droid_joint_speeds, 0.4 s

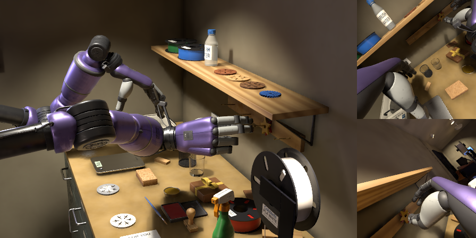R joints 106 3 -126 67 -164 93 6, 1133 -156 304, 100 1 -9, 4 -92 39, 50, tips 26 44 218, 42 120 219, 11 120 220, -17 70 115, -37 68 104. L joints 67 18 -24 101 27 -114 29, 864 272 240, 0 0 -100, -100 0 0, 168, tips 26 18 216, 37 -182 218, 7 -183 219, -22 -184 213, -49 -181 180. Torso joints 355. Camera 377 -1530 873, 33 89 -33, 94 -35 0

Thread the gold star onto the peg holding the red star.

[0.17, 0.17, 0.03, 0.65, 0.04, 0.42, 0.07, 0.59, 0.000, -0.010, 0.000, 0.000, 0.010, 0.000, 0.000, 0.010, 0.000, 0.000, 0.000, 0.000, 0.000, 0.000, 0.000, 0.00, 0.00, 0.00, 0.00, 0.00, 0.00, 0.00, 0.00, 0.000, 0.000, 0.000, 0.000, 0.000, 0.000, 0.000, 0.000, 0.000, 0.000, 0.000, 0.000, 0.000, 0.000, 0.000, 0.000]
